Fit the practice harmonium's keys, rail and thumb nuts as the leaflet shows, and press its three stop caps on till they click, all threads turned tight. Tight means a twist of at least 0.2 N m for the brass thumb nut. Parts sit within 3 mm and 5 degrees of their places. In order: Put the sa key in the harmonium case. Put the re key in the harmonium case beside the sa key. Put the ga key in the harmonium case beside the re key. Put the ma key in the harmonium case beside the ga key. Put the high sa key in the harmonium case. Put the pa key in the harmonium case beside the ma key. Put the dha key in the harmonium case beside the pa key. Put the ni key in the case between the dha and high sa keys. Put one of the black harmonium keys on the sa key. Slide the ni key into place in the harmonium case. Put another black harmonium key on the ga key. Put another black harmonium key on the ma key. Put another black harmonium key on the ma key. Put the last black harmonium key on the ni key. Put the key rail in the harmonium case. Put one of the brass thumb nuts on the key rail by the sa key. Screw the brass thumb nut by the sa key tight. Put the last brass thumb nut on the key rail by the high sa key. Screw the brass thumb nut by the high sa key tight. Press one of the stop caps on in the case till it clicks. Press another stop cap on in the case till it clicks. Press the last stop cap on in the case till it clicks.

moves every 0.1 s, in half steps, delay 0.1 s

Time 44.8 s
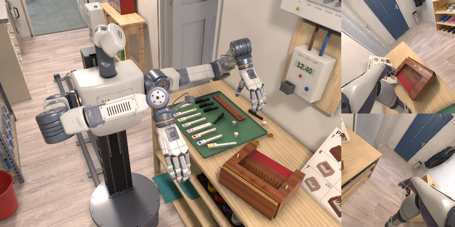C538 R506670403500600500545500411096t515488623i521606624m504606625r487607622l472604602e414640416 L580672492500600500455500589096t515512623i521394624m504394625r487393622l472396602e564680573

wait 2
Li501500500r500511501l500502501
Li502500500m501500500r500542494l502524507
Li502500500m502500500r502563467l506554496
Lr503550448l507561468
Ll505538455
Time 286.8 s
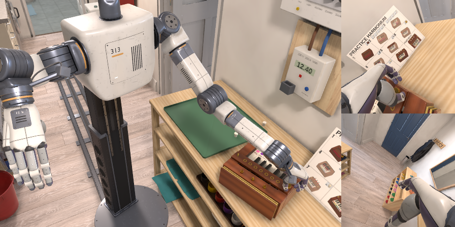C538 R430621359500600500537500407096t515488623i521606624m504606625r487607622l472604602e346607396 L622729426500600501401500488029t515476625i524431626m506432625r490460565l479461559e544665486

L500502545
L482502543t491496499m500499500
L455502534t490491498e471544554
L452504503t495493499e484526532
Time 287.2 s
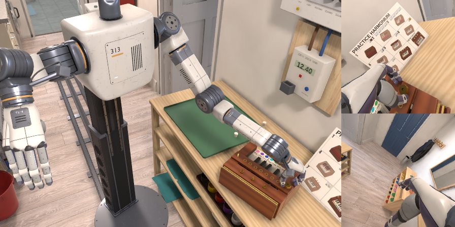C538 R429621360500600500537500407096t515488623i521606624m504606625r487607622l472604602e346607396 L620729433500600500401500488035t517481625i523431626m506431625r490460566l478461560e541671494

L477502468t500499500e504492488
L501500440t502501500
L501500425
L516500447i501507498
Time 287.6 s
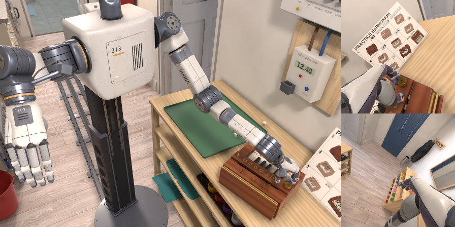C538 R430620361500600500537500407096t515488623i521606624m504606625r487607622l472604602e346607396 L615729431500600500401500487032t513475624i523425626m506431625r490460566l478461560e541671494

L542500486i501503499
L546498525m500504499
L522498541i500499501m500501500
L501502542
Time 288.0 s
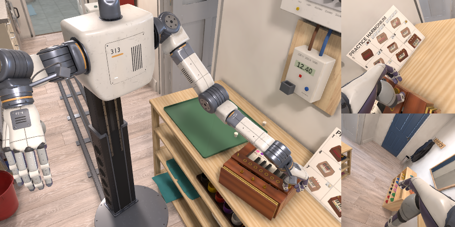C538 R430621359500600501537500407096t515488623i521606624m504606625r487607622l472604602e346607396 L622729426500600501401500488030t515476624i524432625m506431625r490460566l478461560e545664486

L500502545t496498500
L482502543t492495500
L455502532t491490499
L451502501t496492499
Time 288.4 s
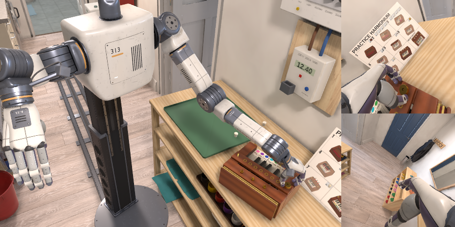C538 R429621359500600500537500407096t515488623i521606624m504606625r487607622l472604602e346607396 L620729433500600500401500488035t517481625i524431626m506431625r490460566l478461560e543670495

L478502465t500499500
L499500441t502501500
L501500425i500504499
L515500449i500508498
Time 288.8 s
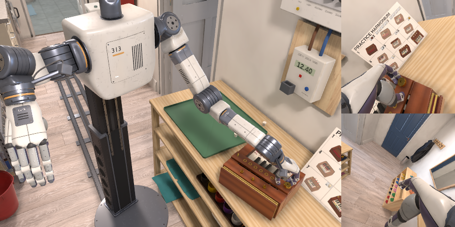C538 R430620361500600500537500407096t515488623i521606624m504606625r487607622l472604602e346607396 L615729430500600500401500487032t514475624i524425627m506430625r490460566l478461560e540671493

L542500486i500503499
L546500525m500504499
L523498538i500499501m500501500
L501500542
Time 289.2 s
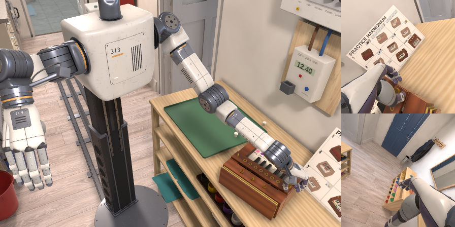C538 R430621359500600500537500407096t515488623i521606624m504606625r487607622l472604602e346607396 L622729426500600501401500488029t515475624i524432625m506431625r490460566l478461560e545664486

L498502546m500499500
L482502543t491496500
L455502534t490491499
L452502503t495493499
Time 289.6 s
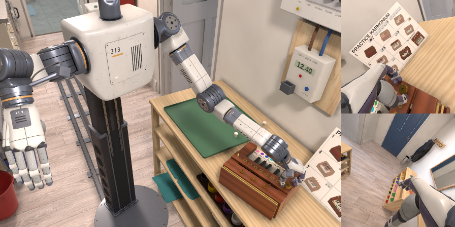C538 R429621359500600500537500407096t515488623i521606624m504606625r487607622l472604602e346607396 L620729433500600500401500488035t517481625i524431626m506431625r490460566l478461560e543671495

L476502466t500498499
L498500439t502501500
L501500425i501504499
L517500449i500508498
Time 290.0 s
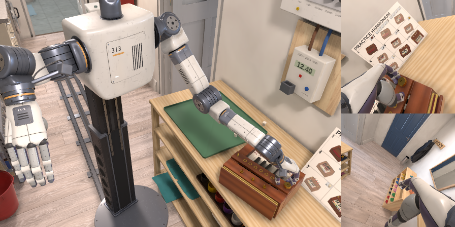C538 R430620361500600500537500407096t515488623i521606624m504606625r487607622l472604602e346607396 L615729430500600500401500487033t514475624i524424627m506430625r490460566l478461560e540672493

L543498488m501507499
L546498525i499500500m500505499
L522498541i500499501m500501500
L500502540
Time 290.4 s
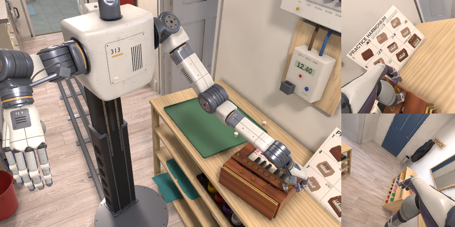C538 R430621359500600500537500407096t515488623i521606624m504606625r487607622l472604602e346607396 L622729426500600501401500488030t515476624i523432625m506431625r490460566l478461560e545664486

L500502545e499528548
L483502541t492494499e491532550
L455502532t492490499
L451502501t497493499
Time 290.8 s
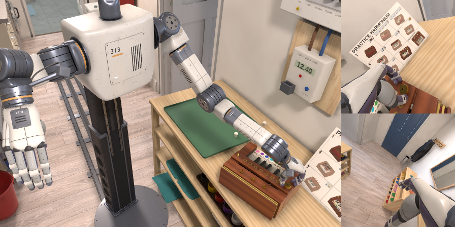C538 R429621359500600500537500407096t515488623i521606624m504606625r487607622l472604602e346607396 L620729433500600500401500488034t516480625i524431626m506431625r490460566l478461560e543670495

L477502468t501499500
L501500440t502501500
L500500423i501503499
L516500447i501508498
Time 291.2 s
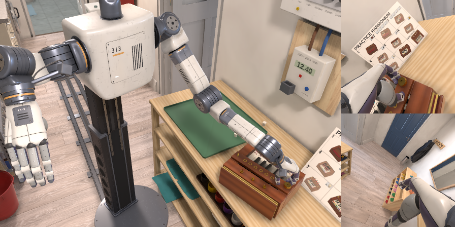C538 R430620361500600500537500407096t515488623i521606624m504606625r487607622l472604602e346607396 L615730431500600500401500487032t514475624i523424627m506431625r490460566l478461560e541672494

L542498486i500503499
L546498525m500504499
L521498539i500499500
L501502542
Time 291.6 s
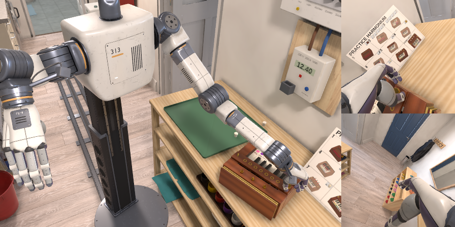C538 R430621359500600501537500407096t515488623i521606624m504606625r487607622l472604602e346607396 L622729426500600501401500488029t515475624i524432625m506431625r490460566l478461560e545664486

L500502545m500499500
L504502539t491496499
L507502525t490491499
Lt494489498
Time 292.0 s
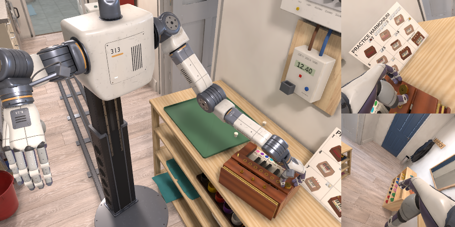C538 R429621359500600500537500407096t515488623i521606624m504606625r487607622l472604602e346607396 L621729433500600500401500488038t517483625i524431625m506430625r490460566l478461560e544670494

Lt498492499
hold
Lt502501501
Lt504503501
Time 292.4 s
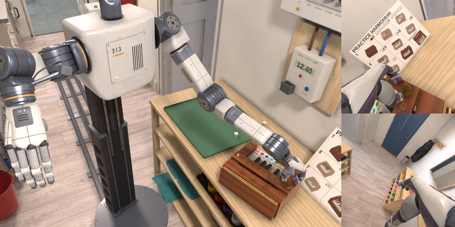C538 R430620360500600500537500407096t515488623i521606624m504606625r487607622l472604602e346607396 L622730434500600500401500488027t511472624i524431625m506430625r490460566l478461560e544670495

L497498499t505504501
hold
L499500496
Lt503502500
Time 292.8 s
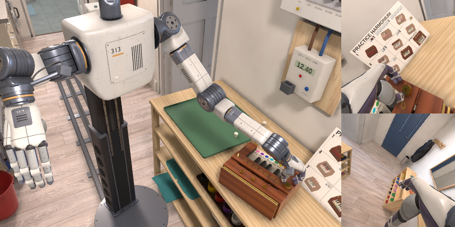C538 R430620360500600500537500407096t515488623i521606624m504606625r487607622l472604602e346607396 L622729434500600500401500488030t513475624i524431625m506430625r490460566l478461560e544670495

L499500496t504501500
hold
L493500498t505500500
L465500505
